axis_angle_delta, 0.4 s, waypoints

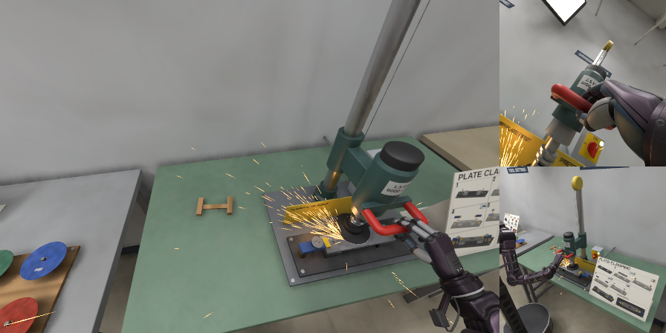R 345 -388 223, 86 28 -42, 43 5 90, 9, tips 14 40 100, 21 63 106, 5 58 106, -9 36 47, -18 35 42. Base. Camera 130 -6 669, 72 -6 -69, -8 -100 0

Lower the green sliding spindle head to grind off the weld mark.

position: 0.0 0.0 -1.0; rotation: 0.50 0.62 0.61 1.3; gripper: 0.0; thumb: 0.1 1.3 -0.7; index: -0.4 -2.4 -0.7; middle: -0.1 -1.7 -0.7; ring: 0.0 0.0 0.0; little: 0.0 0.0 0.0
base: 0.0 0.0 0.0
